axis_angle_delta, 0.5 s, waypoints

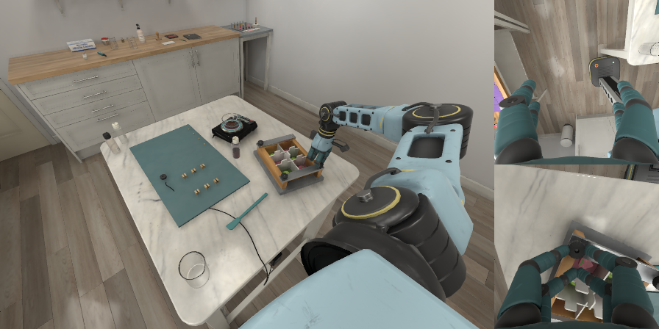R 336 -652 94, 0 0 -100, -6 100 0, 19, tips 19 -17 130, 19 18 131, -19 6 126, -19 -6 126. L 359 369 475, 0 0 -100, -19 -98 0, 112, tips 19 66 131, 19 -66 131, -19 -66 131, -19 66 131. Base. Head -43 46. Camera 111 -57 654, 51 -48 -71, -68 -73 0

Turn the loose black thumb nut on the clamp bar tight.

right position: -1.2 -1.8 0.0; rotation: 0.00 0.00 -1.00 73.6; gripper: 0.4; thumb: 0.0 1.7 -0.7; index: 0.0 -2.7 -1.3; middle: 0.0 -1.2 -0.6; ring: 0.0 1.2 -0.6
left position: 0.0 0.0 0.0
base: 0.0 0.0 0.0
